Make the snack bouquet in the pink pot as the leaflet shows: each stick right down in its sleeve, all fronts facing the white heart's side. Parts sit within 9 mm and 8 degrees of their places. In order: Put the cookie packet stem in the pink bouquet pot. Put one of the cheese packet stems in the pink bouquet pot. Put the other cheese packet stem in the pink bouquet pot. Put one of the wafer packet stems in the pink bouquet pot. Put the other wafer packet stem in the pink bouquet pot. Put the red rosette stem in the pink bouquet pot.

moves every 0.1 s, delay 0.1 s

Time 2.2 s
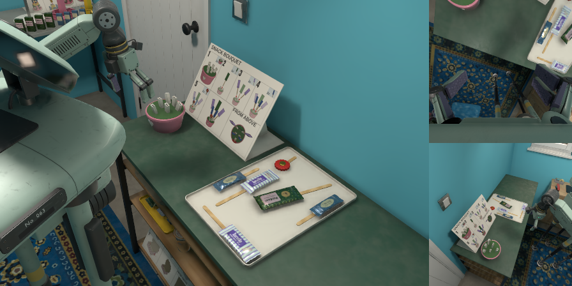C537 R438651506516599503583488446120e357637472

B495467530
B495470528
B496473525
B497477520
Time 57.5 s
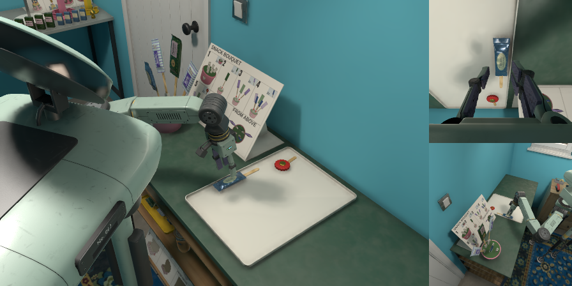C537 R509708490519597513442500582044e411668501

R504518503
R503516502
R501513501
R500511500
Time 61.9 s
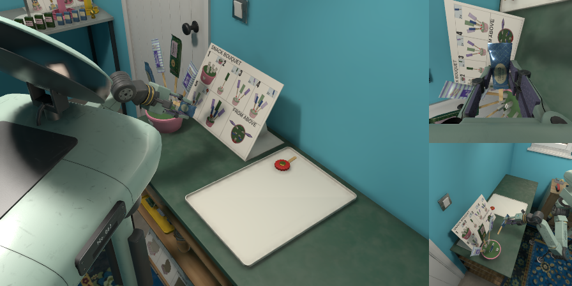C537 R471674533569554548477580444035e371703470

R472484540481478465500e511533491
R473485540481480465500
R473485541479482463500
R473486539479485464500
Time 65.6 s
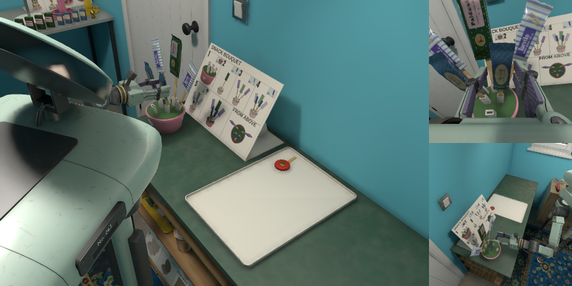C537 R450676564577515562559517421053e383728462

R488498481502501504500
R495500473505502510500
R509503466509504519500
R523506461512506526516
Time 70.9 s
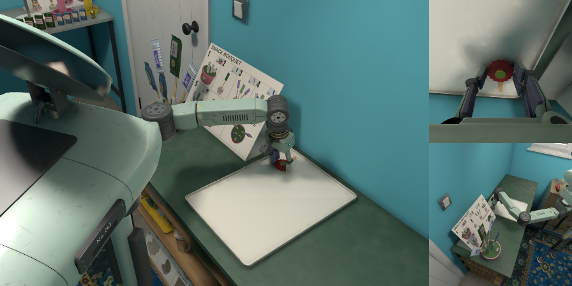C537 R557721512517597515433500575052e456670500

R500500500500500500490
hold
hold
hold
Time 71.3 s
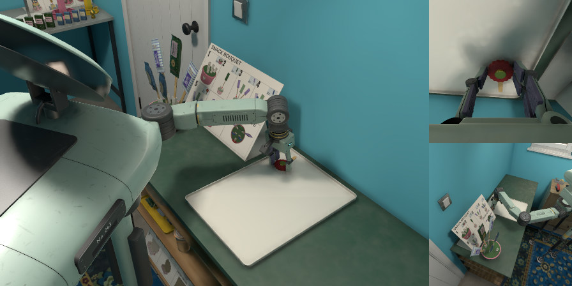C537 R557721512517597515433500575052e456670500

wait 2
R500495500
R499488500
R495477497500498498500
R488468493500495496500
R476462486500491492500e465493506
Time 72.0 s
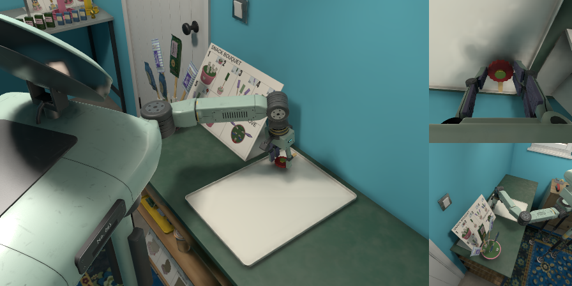C537 R555714511519597516432501573052e453666501

R464460480500488488500
R456463479499485484500
R452466481498482483500
R448469486495479481500
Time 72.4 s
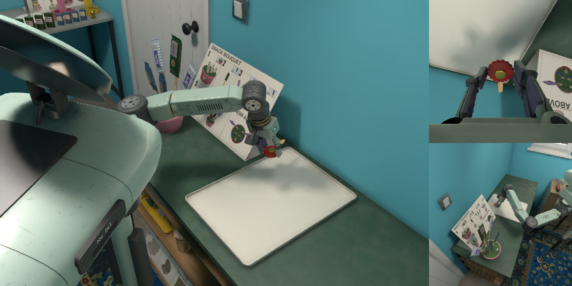C537 R539697504534591521420516558052e428665503

R446472493493477480500
R445475502491475479500
R445478510489474478500e435534477
R446482516488474476500e441545471
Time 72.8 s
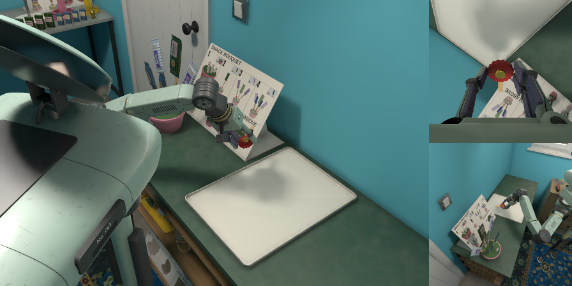C537 R516686502552581528415546526052e399675496

R446484521487473476500e445548466
R446486525485474475500
R447488528484475474500
R448491531483475473500
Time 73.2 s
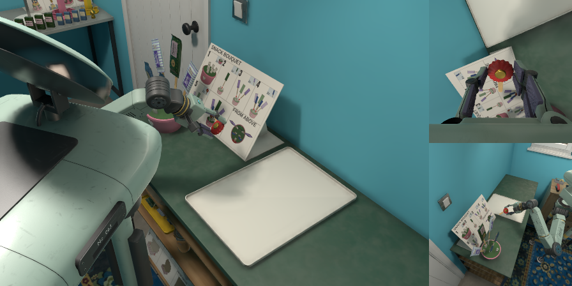C537 R493679512567565536436575482052e378696480

R449492533482476473500
R449494535481478472500
R449495537480479470500
R452496537480481470500
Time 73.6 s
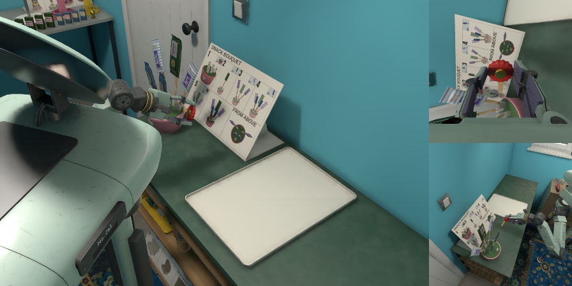C537 R471675526576547544482581445052e373715464

R452497539480482468500
R454499540480484468500
R455500541479486467500
R457501541479489467500
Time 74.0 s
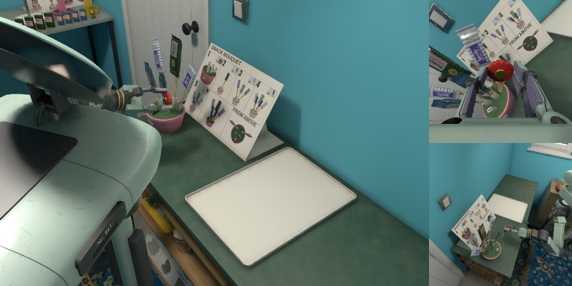C537 R451674543581525553532556424052e377728456

R458503542480491466500
R465505537483493470500
R472506531486495475500
R484506519491497485500
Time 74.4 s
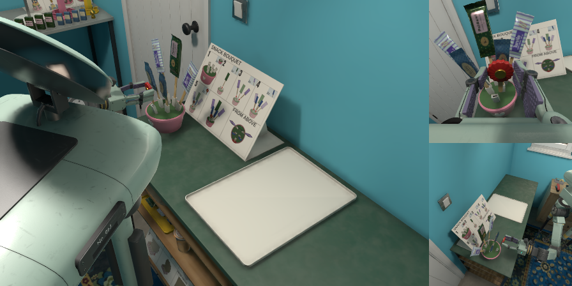C537 R434676560581503558557510419052e382732455

R494505508496498494500
R500504503
hold
R501501500
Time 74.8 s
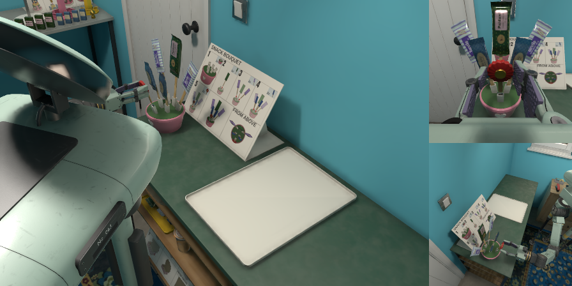C537 R432678564580499560560500420052e383733455

hold
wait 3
R500501500
R501503500500501499500
R501505501
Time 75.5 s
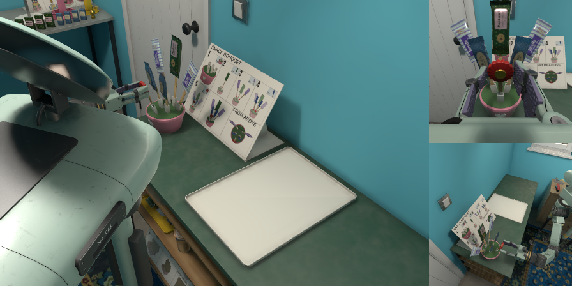C537 R432679564580499559559500420052e384734455

R501507501
R502511501
R503515502
R503516503
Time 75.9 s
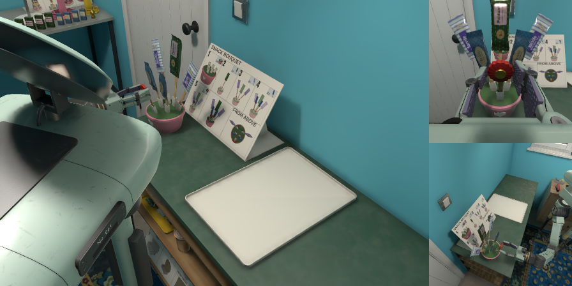C537 R433683565580498559559500420052e386736454

R504516502
R503512502
R502507501
R501503500
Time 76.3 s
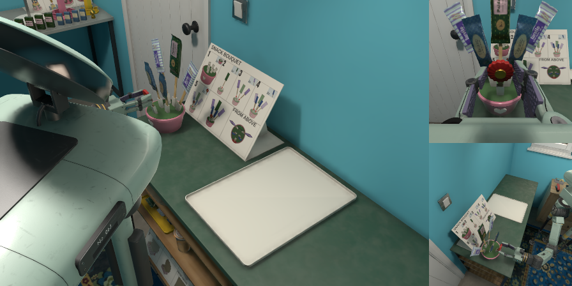C537 R434688566580498559559500420052e388738453

hold
hold
R500500500500501500516
hold
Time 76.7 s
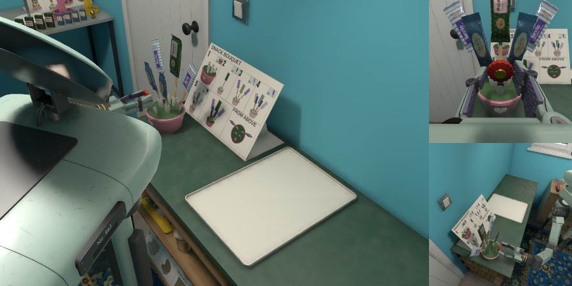C537 R434688566581498559559500419053e388738453

R500500500500500500500
hold
hold
hold
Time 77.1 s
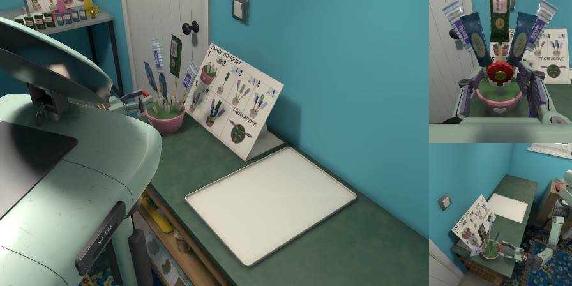C537 R434688566581498559559500419068e388738453

R499500500
R497500498
R494500495
R487500490
R480500486
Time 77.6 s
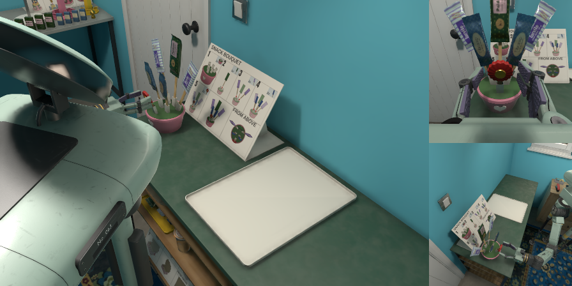C537 R431688563581498559559500419068e387739451

R478496484498500502500
R481491485497500504540
R485485488494500508540
R488480491492500510540
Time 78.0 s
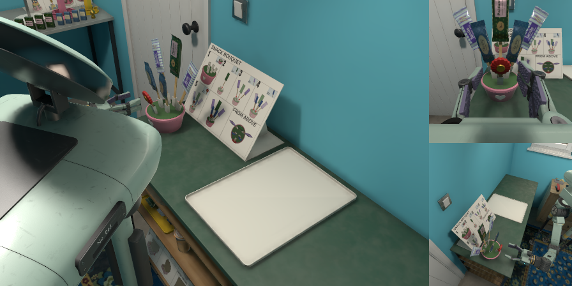C537 R423685557580506559559500420075e382736449

R490475493491500512540
R491475493491501512537
R492479494492501510500
R494483496494500508500
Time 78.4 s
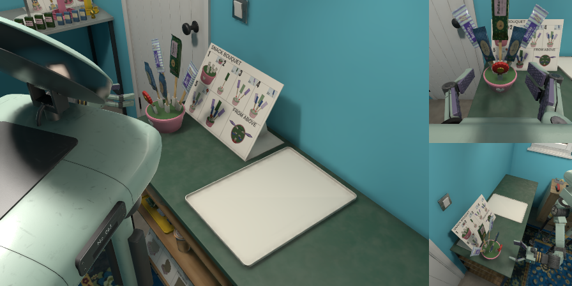C537 R419675554578526557559500419108e370721454

R497490498496500505500
R498495499498500503500
hold
hold
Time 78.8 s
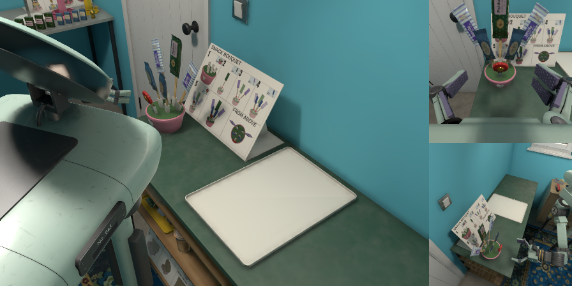C537 R418672554576533556559500419120e367715455

R500500500
hold
hold
hold
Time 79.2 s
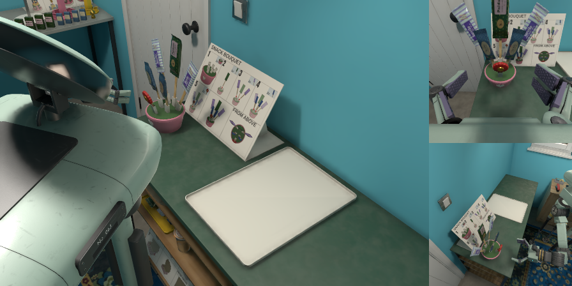C537 R418672554576533556559500419120e367716455

hold
hold
hold
hold
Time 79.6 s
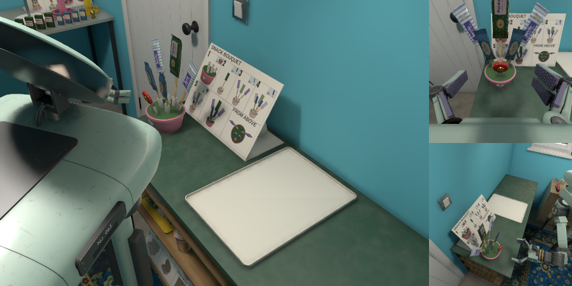C537 R418672554576533556559500419120e367716455

done
